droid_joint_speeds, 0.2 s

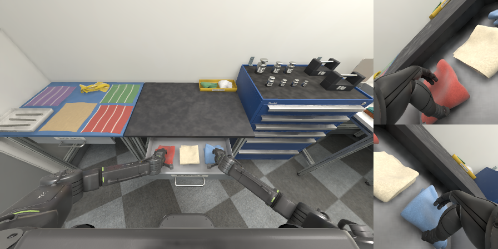R joints 9 34 -47 96 -6 -51 60, 461 -175 727, 8 0 -100, 100 -2 8, 60, tips 13 3 104, 20 76 105, 6 75 105, -9 34 55, -18 33 50. L joints 36 38 -86 95 -4 -56 89, 460 138 726, 8 0 -100, -100 0 -8, 60, tips 13 -3 104, 20 -76 105, 6 -76 105, -9 -34 55, -18 -33 50. Torso joints 782. Base. Head 0 50. Camera 130 0 1448, 64 0 -77, 0 -100 0

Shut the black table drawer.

[0.02, 0.02, 0.00, 0.04, 0.10, -0.08, -0.05, 0.25, 0.000, 0.000, 0.000, 0.000, 0.000, 0.000, 0.000, 0.000, 0.000, 0.000, 0.000, 0.000, 0.000, 0.000, 0.000, 0.01, 0.01, 0.00, 0.05, 0.09, -0.04, -0.04, 0.25, 0.000, 0.000, 0.000, 0.000, 0.000, 0.000, 0.000, 0.000, 0.000, 0.000, 0.000, 0.000, 0.000, 0.000, 0.000, 0.000, 0.000, 0.000, 0.00, 0.00, 0.00]
